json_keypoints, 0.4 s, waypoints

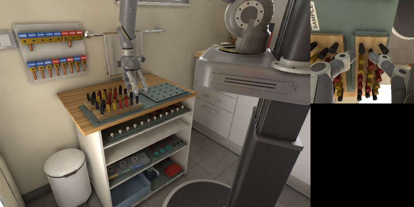R 561 -143 110, -5 3 -100, -87 48 5, 25, tips 0 -25 176, 30 113 166, 0 23 179, -30 115 165. Base. Camera 63 660 485, 36 -82 -45, -91 -40 1
{"arm": {"points": [566.5, -146.3, 229.7, 580.5, -153.8, 108.7, 541.4, -132.1, 111.1], "thumb": [0.0, -25.0, 176.1], "index": [30.3, 113.5, 166.5], "middle": [0.0, 23.1, 178.7], "ring": [-30.3, 114.9, 164.6]}, "base": [0.0, 0.0, 0.000]}

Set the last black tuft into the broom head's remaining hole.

{"arm": {"points": [564.3, -135.2, 291.4, 593.8, -151.5, 169.4, 523.3, -112.4, 173.9], "thumb": [0.0, -43.0, 176.1], "index": [30.3, 125.5, 156.3], "middle": [0.0, 41.0, 178.7], "ring": [-30.3, 124.3, 157.0]}}
